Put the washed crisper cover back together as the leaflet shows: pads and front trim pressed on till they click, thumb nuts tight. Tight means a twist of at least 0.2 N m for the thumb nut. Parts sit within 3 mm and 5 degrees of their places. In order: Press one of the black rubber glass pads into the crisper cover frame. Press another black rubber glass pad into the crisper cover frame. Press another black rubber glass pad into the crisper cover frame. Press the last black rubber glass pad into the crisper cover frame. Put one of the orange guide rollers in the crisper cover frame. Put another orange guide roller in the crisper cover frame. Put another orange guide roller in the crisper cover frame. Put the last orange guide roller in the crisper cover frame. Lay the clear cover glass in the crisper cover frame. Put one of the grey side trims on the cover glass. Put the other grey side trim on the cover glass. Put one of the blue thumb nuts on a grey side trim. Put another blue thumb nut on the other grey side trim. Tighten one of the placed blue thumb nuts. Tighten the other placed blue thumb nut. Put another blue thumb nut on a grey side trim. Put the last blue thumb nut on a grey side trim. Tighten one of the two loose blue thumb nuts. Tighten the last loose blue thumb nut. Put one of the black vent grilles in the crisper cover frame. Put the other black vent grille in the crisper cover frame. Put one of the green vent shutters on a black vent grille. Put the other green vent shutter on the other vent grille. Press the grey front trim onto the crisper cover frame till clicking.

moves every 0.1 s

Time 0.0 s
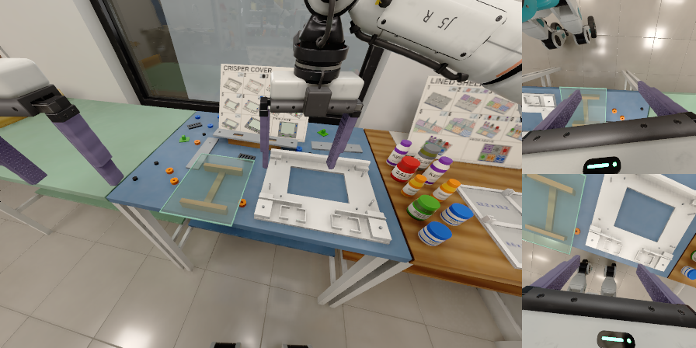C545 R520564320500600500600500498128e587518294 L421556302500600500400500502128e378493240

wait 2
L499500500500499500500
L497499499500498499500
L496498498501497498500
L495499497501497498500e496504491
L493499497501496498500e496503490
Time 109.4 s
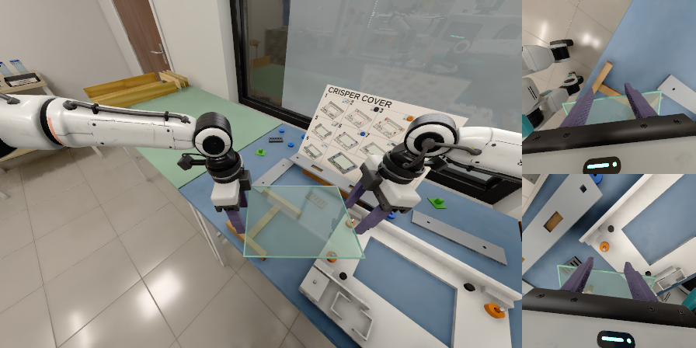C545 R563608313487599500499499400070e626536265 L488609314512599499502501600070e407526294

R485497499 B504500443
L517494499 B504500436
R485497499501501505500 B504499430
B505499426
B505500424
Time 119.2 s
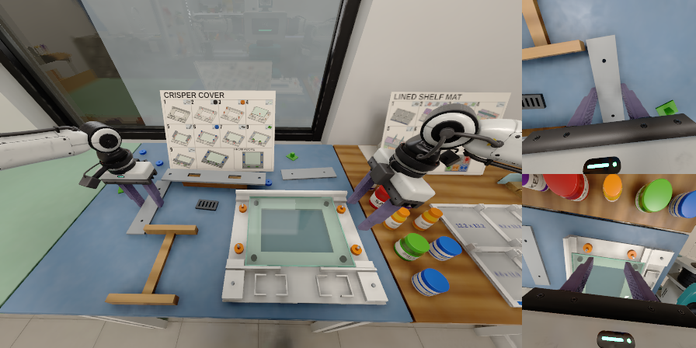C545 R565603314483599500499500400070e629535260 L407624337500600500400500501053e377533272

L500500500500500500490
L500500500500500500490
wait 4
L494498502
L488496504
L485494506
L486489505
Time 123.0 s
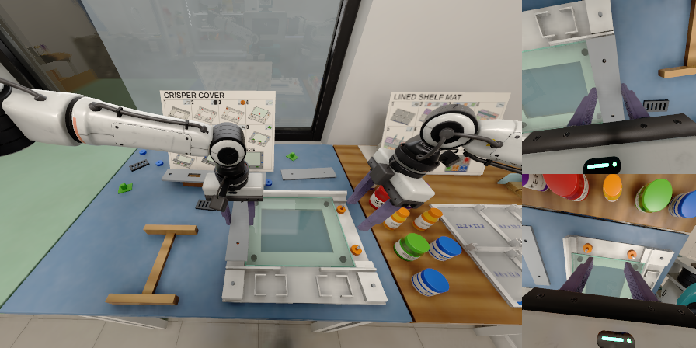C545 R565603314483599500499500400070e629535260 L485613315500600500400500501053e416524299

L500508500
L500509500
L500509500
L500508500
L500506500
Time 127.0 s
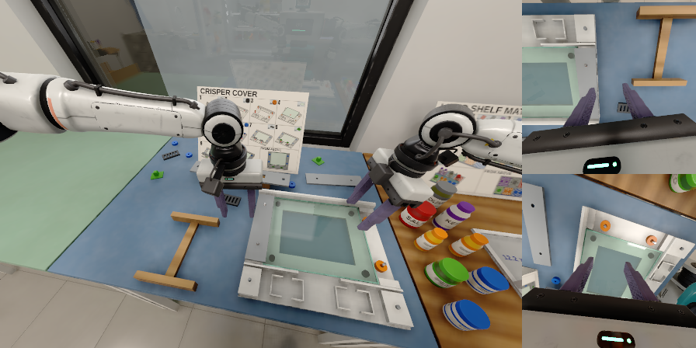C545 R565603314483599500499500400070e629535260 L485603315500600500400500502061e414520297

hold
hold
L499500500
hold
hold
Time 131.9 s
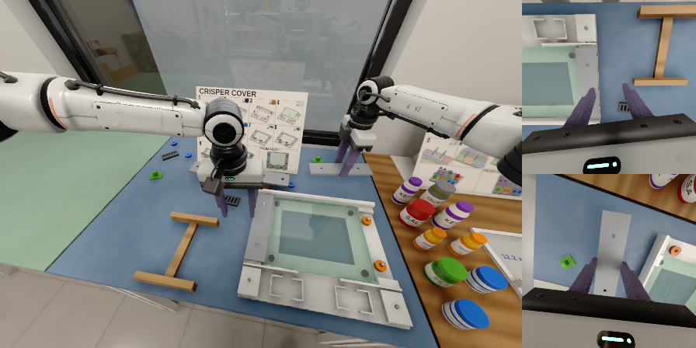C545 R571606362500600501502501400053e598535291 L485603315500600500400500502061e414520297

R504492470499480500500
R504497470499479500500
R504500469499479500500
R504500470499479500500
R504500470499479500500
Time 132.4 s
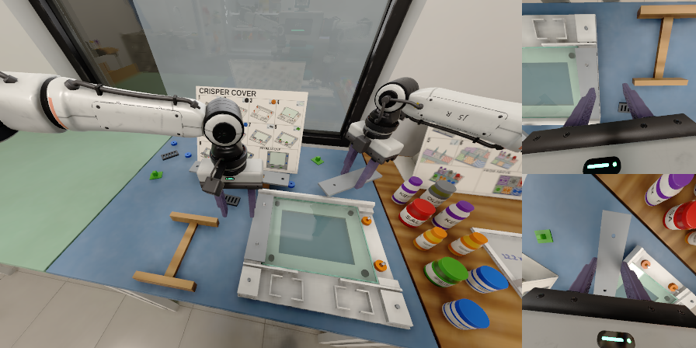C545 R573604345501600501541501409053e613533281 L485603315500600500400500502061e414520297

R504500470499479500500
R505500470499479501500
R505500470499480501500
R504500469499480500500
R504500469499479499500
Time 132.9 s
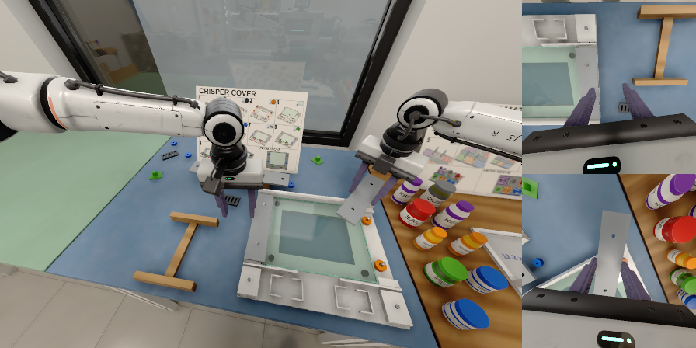C545 R576604328500600501573501432053e623534269 L485603315500600500400500502061e414520297

R504500470499479500500
R504500470499480500500
R505500470499480500500
R505502470500479500500e511499478
R504509471500480500500e511500477
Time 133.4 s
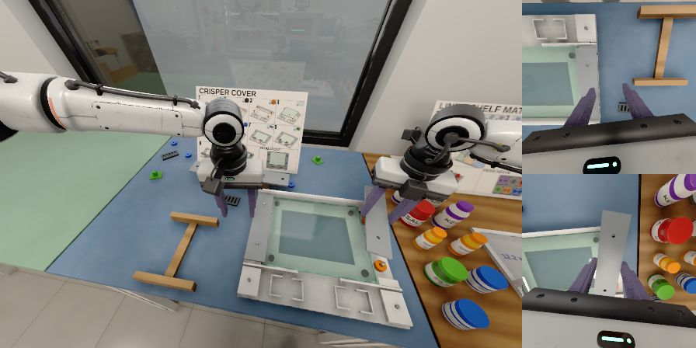C545 R578605311500600501594500467053e630535257 L485603315500600500400500502061e414520297

R504516474499483500500
R502520484499489500500
R501519493499495500500
R500511498
hold
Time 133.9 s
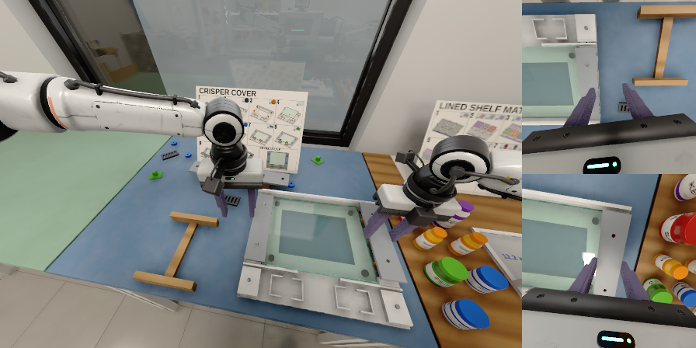C545 R579613303500600500599500484053e633537251 L485603315500600500400500502061e414520297

hold
R500504500
R500507500
R500509500
R500509500
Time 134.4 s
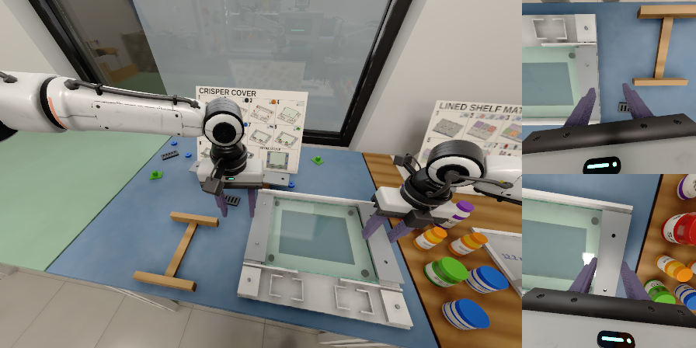C545 R579616304500600500599500484053e633538252 L485603315500600500400500502061e414520297

R500508500
R500508500
hold
R500501500
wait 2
R500501500500499500514
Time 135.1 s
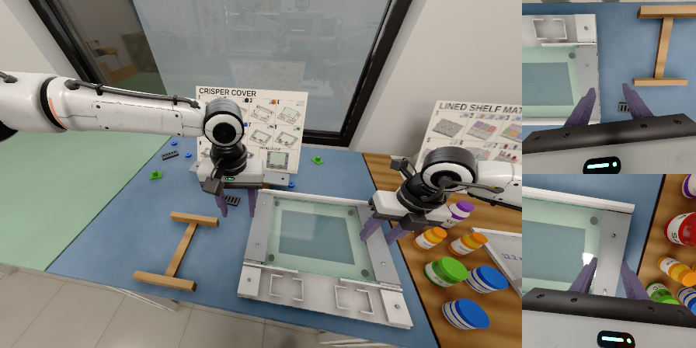C545 R579619304500600500599500484053e633538252 L485603315500600500400500502061e414520297

R500501500500499500508
hold
hold
hold
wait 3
R500489500
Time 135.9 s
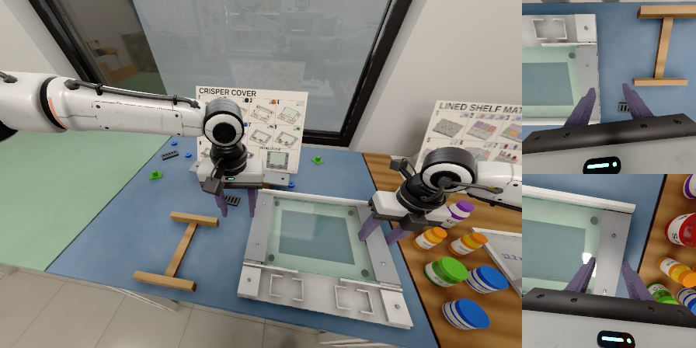C545 R579619304500600500599500485061e632538252 L485603315500600500400500502061e414520297

R498477501500502500500
R491468509500508500500
R484467518500516500481
R475478528500524500500
R468492535500530500500e475493543
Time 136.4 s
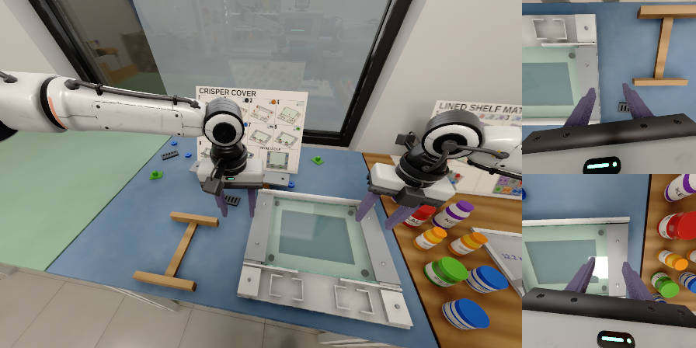C545 R572605311500600501593500462057e628535261 L485603315500600500400500502061e414520297

R465499538500533500500e470493544
R465501539500534500500
R465501539501534500500
R465500539501534500500
R465500539501534501500
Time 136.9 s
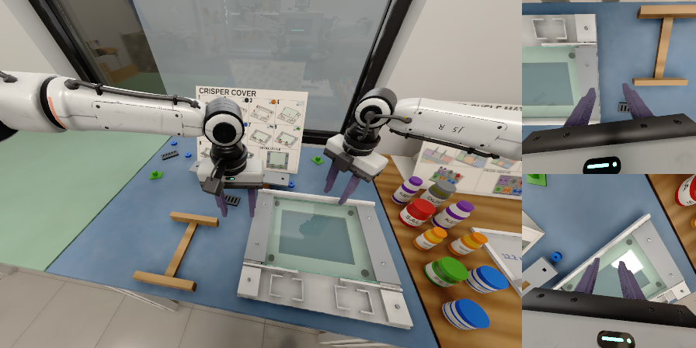C545 R553604332501600499551499414042e609533284 L485603315500600500400500502061e414520297

R466500539502534501500
R466500539502533500500
R466501538501533500500
R469507534501530500500
R475512529501525500500
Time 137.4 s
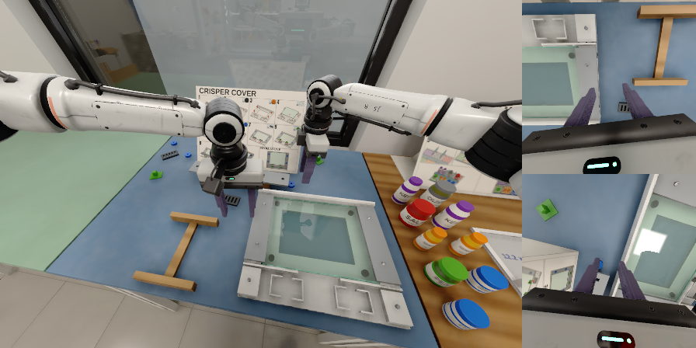C545 R535605353500600499492499400042e584534297 L485603315500600500400500502061e414520297

R485516519502516500500
R494518509502507500500
R500512504
hold
hold
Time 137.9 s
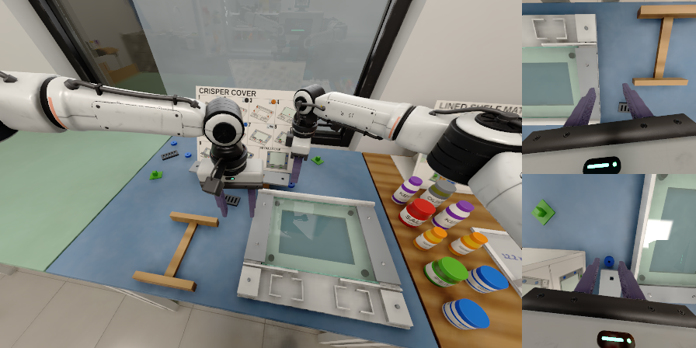C545 R530611358500600500477500403042e577538299 L485603315500600500400500502061e414520297

hold
R500510500
R499519499
R499522499
R500520500
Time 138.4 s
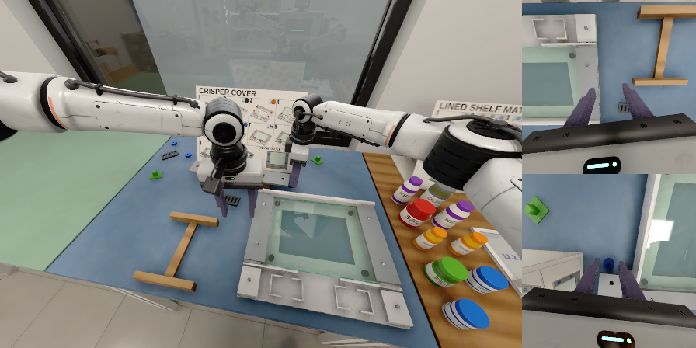C545 R530617358500600500477500403042e576541299 L485603315500600500400500502061e414520297

R500517500
R500513500
R500507500
hold
hold
R500500500500500500460
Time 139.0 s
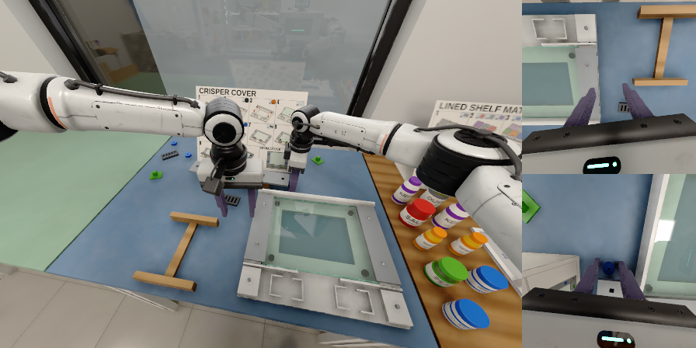C545 R530624358500600500477500403042e576544299 L485603315500600500400500502061e414520297

R500500500500500500460
R500500500500500500460
R500500500500500500468
hold
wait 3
R505494498
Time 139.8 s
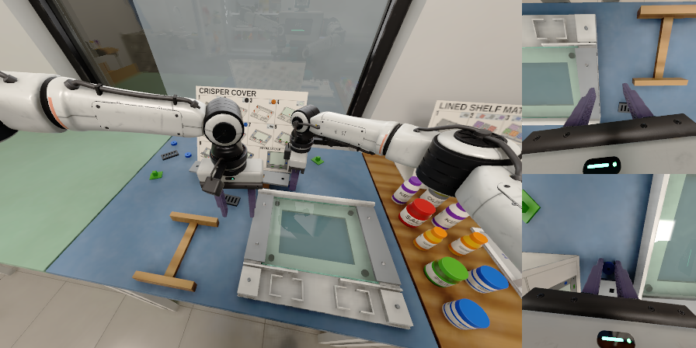C545 R530624358500600500477500403026e576544299 L485603315500600500400500502061e414520297

R508485496
R507471496500499500500
R506460496499497500500
R513461490499490500500
R525471481499481500500
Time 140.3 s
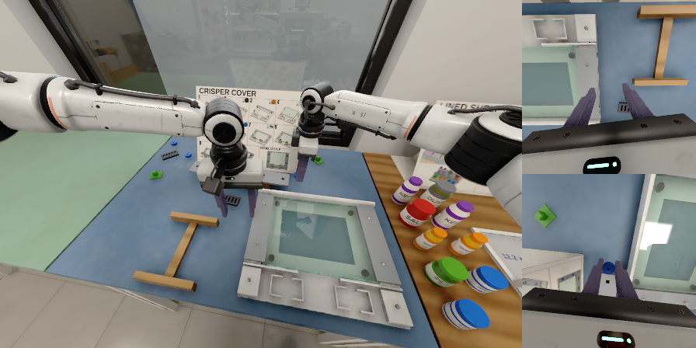C545 R535608355500600501484501401026e584536297 L485603315500600500400500502061e414520297

R535484475499474500500e543489482
R540495472499471500500e545493478
R541500471499469500500
R541502470499469500500
R541501470499469500500
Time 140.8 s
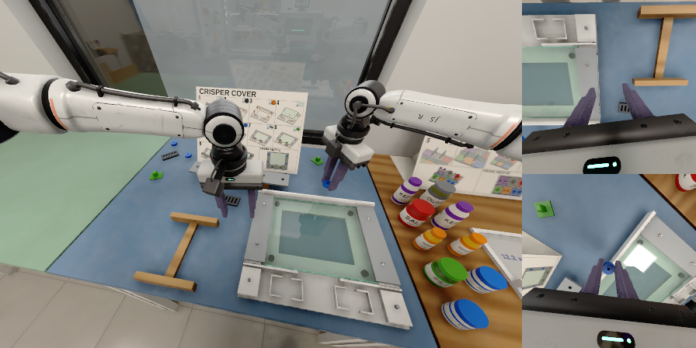C545 R556604340500600501538501407026e608533285 L485604315500600500400500502061e414520297

R542501470499469499500
R542501470499469499500
R540502471499470500500
R535510475499473500500
R529518479499478499500
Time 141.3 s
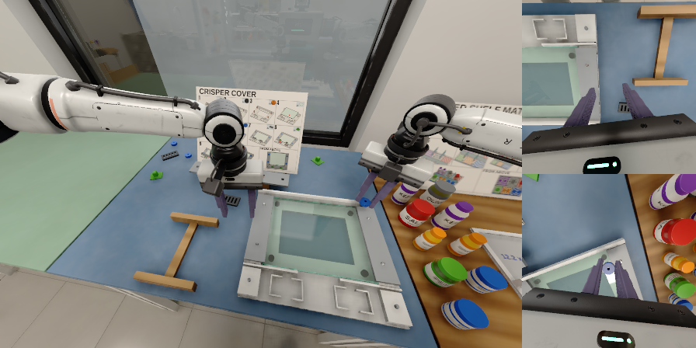C545 R578606324499600501582501442026e626535266 L485604315500600500400500502061e414520297

R518521488499487499500
R507519495499495500500
R501511499
R500503500
hold
R500500500
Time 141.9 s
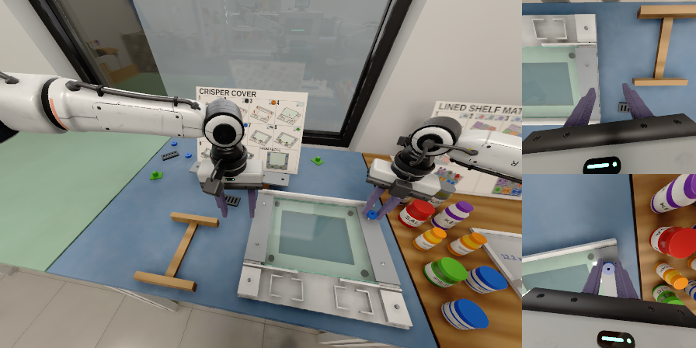C545 R582613321500600500588500453026e628538262 L485604315500600500400500502061e414520297

hold
R500503500
R500505500
R500506500
R500505500
R500503500
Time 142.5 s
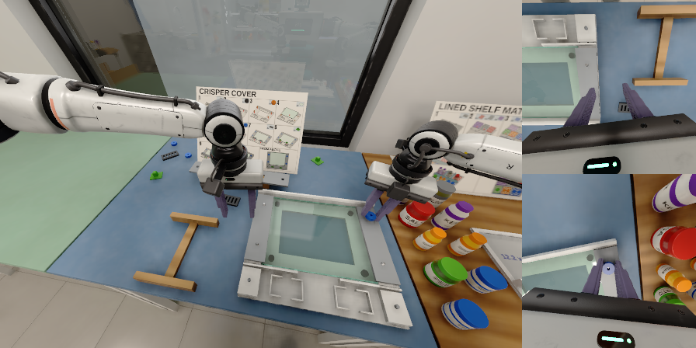C545 R582616321500600500588500452026e628538262 L485604315500600500400500502061e414520297

hold
hold
R500501501501500499514
R500501501501500499508
R500501501500500500500
hold
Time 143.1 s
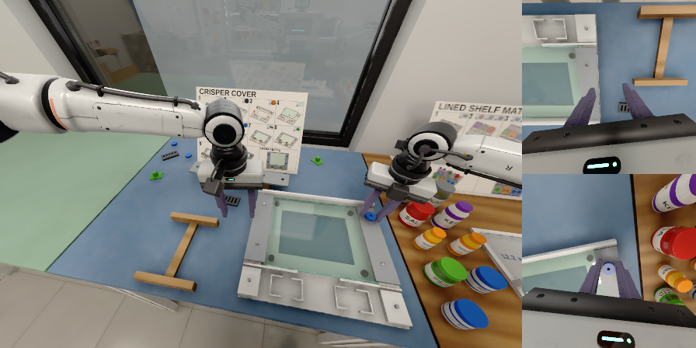C545 R582616321500600500588500452040e628539262 L485604315500600500400500502061e414520297

R500500500
hold
hold
hold
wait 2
R500493500 L498489502499502500500
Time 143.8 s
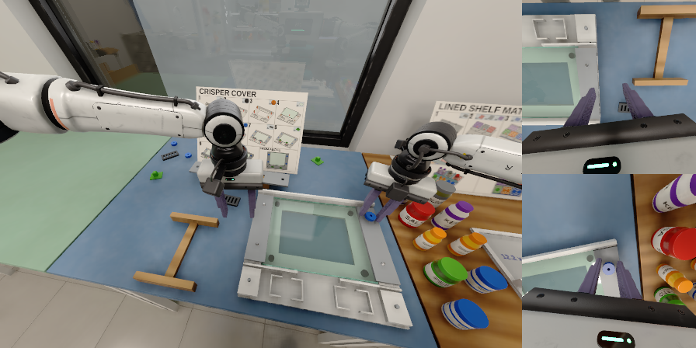C545 R582616321500600500588500452034e628539262 L485603315500600499400500503061e414520297

R500486500 L495480507499507500500
R500478500 L487482518497516500500
R500475499e500490498 L479489529494526501481
R500479500e501490498 L474495535493532502500
R500486500 L472499537493534503500
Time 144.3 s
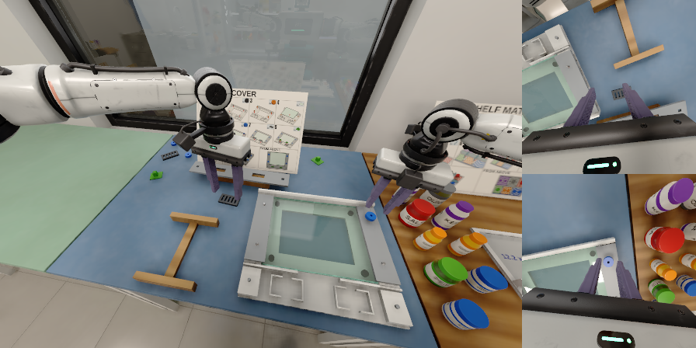C545 R583605321500600501588500452034e628535261 L475596328497600491410501544059e412521297

R500493500 L472500538494535504500
L472501538495536505500
L472500539497536506500
L472501539497535507500e524501506
L472501539498535508500e523500505
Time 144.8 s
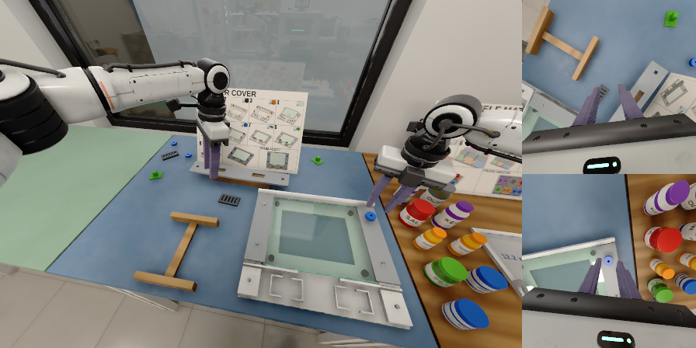C545 R583603321500600500588500452034e628534261 L460596349480597488456502590042e422524301

L472500540499536508500e519500503
L471500539500536508500
L471500540501536508500
L472500540502536508500
L472500540503536508500
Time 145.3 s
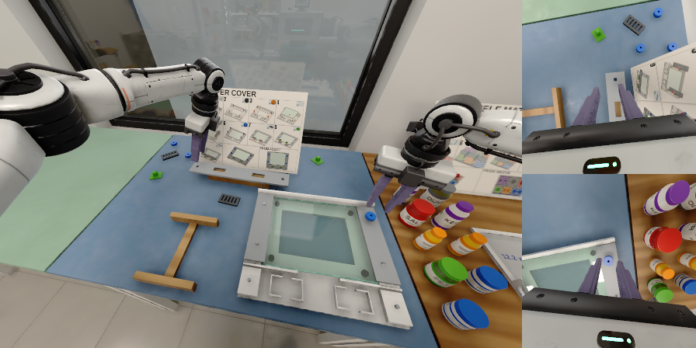C545 R582603321500600500588500452034e628534261 L444596370464593507522501598042e429526302

L472500540504535508500
L471500540505535507500e481498497
L472500540506536507500e474498494
L472500539506536506500e470501492
L472500539507536505500e468503491
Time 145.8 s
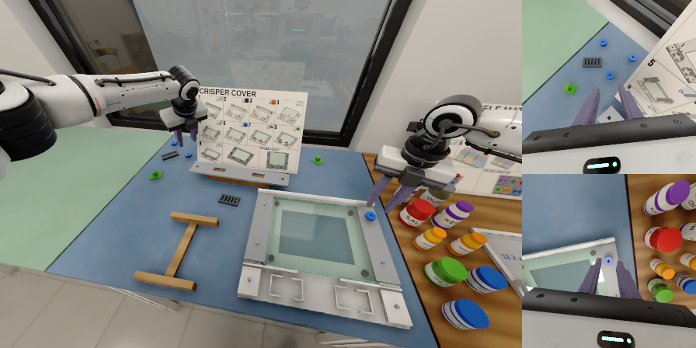C545 R582603321500600500588500452034e628534261 L428596392468587538578501563042e418526300

L473503538507535504500
L479518531506529503500
L485532523505521501500
L493533513504512500500
L498525505
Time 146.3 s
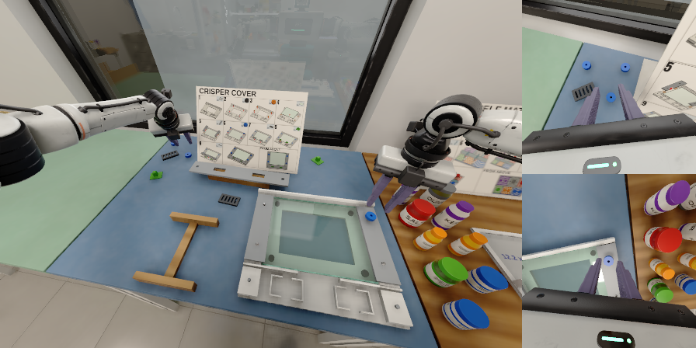C545 R583603321500600500588500452034e628534261 L419608404484582554596500528042e409536297

R500500500 L501513501
hold
hold
L501500500
L501502500
L500509500
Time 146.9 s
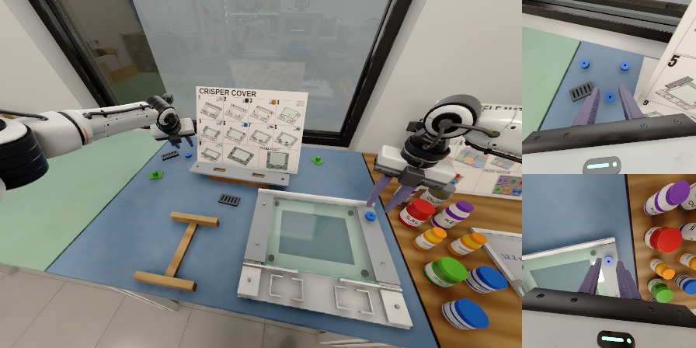C545 R582603321500600500588500452034e628534261 L419611404484582555596500528042e408538297

L499518500
L499521500
L500520500
L500516499
L500512500e504502501
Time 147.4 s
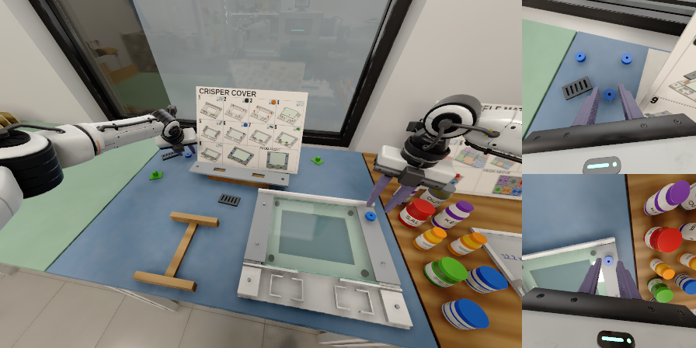C545 R582603321500600500588500452034e628534261 L419620404484582555596500528042e410543298

L500507500500500501500e504500501
hold
hold
L500500500500500500460
L500500500500500500460
L500500500500500500460
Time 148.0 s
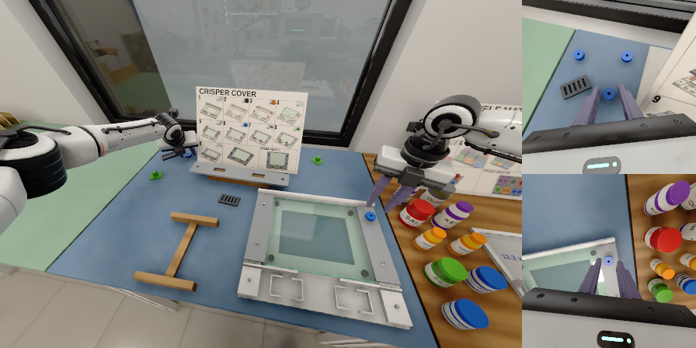C545 R582604321500600500588500452034e628534261 L419622404483582555596501528042e411543298

hold
L500500500500500500468
hold
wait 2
L500488500
L500474499500499500500
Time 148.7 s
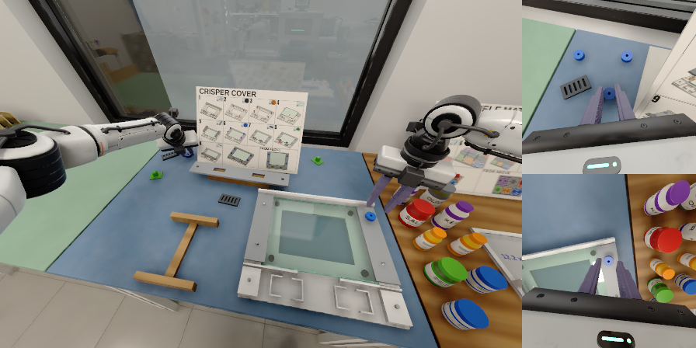C545 R582604321500600500588500452034e628534261 L419621404483582555596501528025e411542298

L503460496500497499500
L508455490500493500500
L517466478499483500500e504473501
L526483465499473500500e516477505
L531494459500467501500e526485508
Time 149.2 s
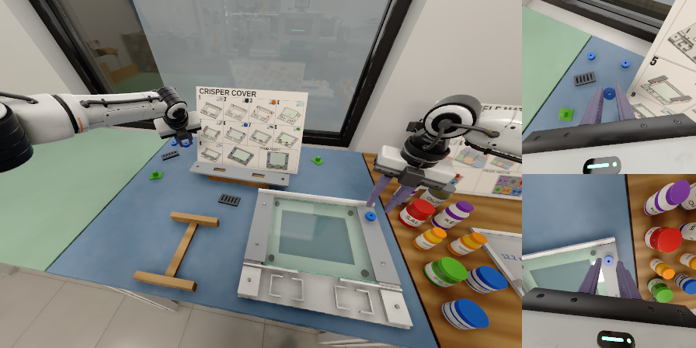C545 R582603321500600500588500452034e628534261 L426602395471582550586499551025e410529297

L532499456499465501500e535493511
L532501455499465500500e540497512
L533501455499465500500e541503510
L533501455499465500500e542508509
L533502454499465500500e542509507
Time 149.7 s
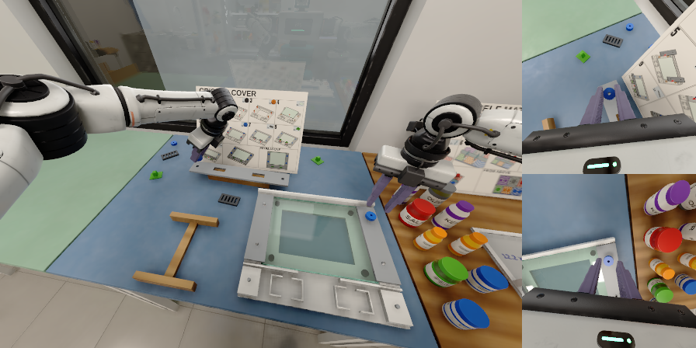C545 R582603321500600500588500452034e628534261 L444602371447582522537499593025e430528303

L534501455499465500500
L534501455499465500500
L533501455499465500500
L532501455499465501500e529507498
L532501455500466501500e523500498
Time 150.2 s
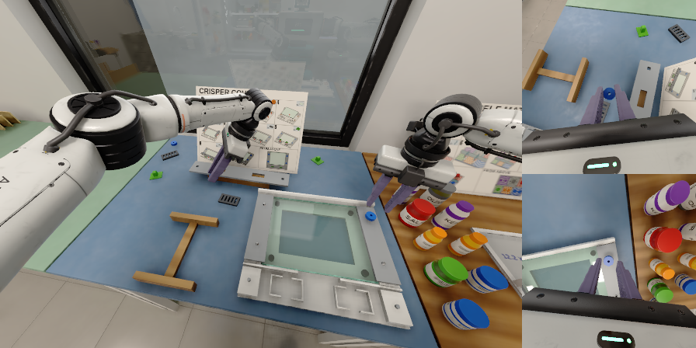C545 R582604321500600500588500452034e628534261 L462602346445582484472500596025e448533303

L533501456500466500500e515497498
L533500456500465499500e505497500
L533499456500465499500e495495501
L532500456499465499500e486497502
L532500456499465499500e478497502
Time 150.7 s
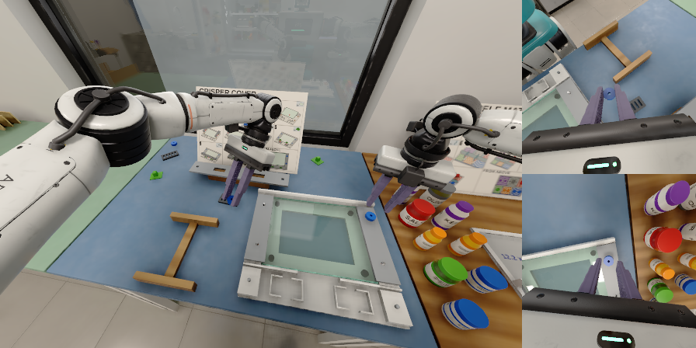C545 R582603321500600500588500452034e628534261 L478602324462582457423499564025e449531303

L532500456500465499500e471496502
L532501457500466499500e468498501
L530507460499469499500e470504500
L525515467499473499500e472510499
L516520480500483499500e484512500
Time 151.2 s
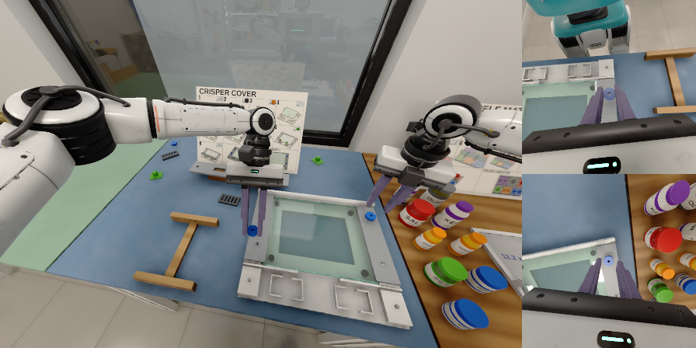C545 R582603321500600500588500452034e628534261 L496605299497582443400499504025e434532303

L507521491500493499500e494510500
L502513498e498507500
L500505500500499499500
hold
hold
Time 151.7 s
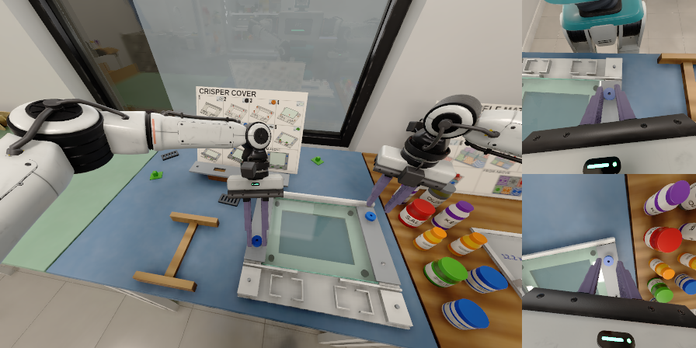C545 R582603321500600500588500452034e628534261 L498611297502582442400500497025e432535303

L500503501
L500506502
L500507501
L500506501
L500504500
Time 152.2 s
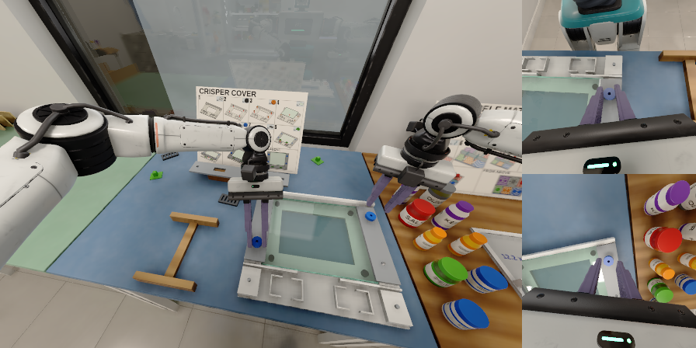C545 R582603321500600500588500452034e628534261 L498614298502582442400500497025e433537303

hold
hold
L500500500
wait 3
L500500500500500500515
L500500500500500500509
hold
hold
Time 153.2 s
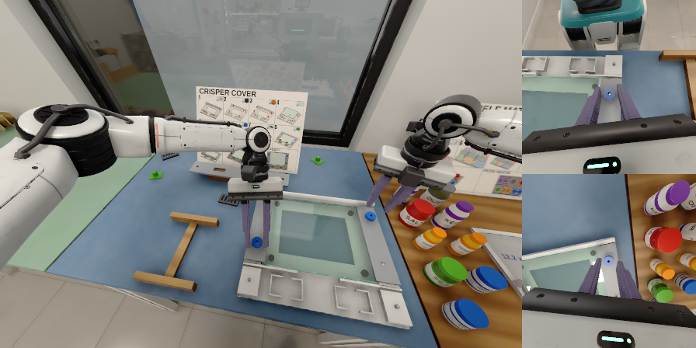C545 R582603321500600500588500452034e628534261 L498614298502582442400500497035e433537303

hold
hold
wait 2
R500501500500491500506 L500499501504494501506
R500503499500482500500 L500498501508487501500
R499504498500474500500 L500496501512480502500
